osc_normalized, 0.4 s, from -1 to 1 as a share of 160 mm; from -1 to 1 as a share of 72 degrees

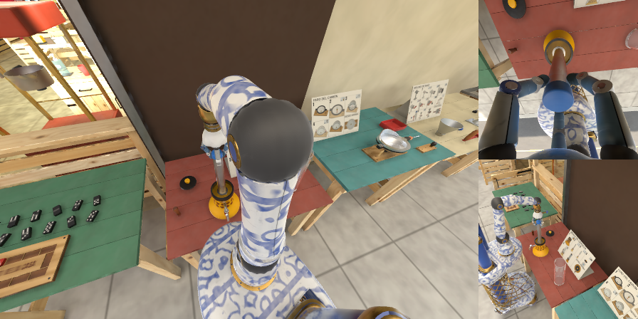R 401 -85 406, 1 1 -100, -82 -57 -1, 33, tips 0 -25 146, 22 11 146, -20 14 146. Base. Camera 3 104 873, 54 -40 -74, -60 -80 0

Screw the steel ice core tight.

[-0.005, -0.002, -0.001, 0.000, 0.000, -0.143, 0.74, 0.000, 0.000, 0.000, -0.003, 0.006, 0.000, -0.009, -0.007, 0.004, 0.000, 0.000, 0.000]
